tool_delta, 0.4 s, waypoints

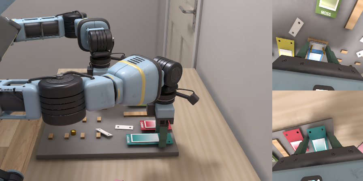R 88 574 875, 0 100 0, 8 0 -100, 65. L -105 563 1094, 1 100 -1, 7 -1 -100, 55. Base. Camera 1410, 1 44 90, 100 -3 0

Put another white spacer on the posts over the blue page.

R500500501500500500483 L500500501500500500510
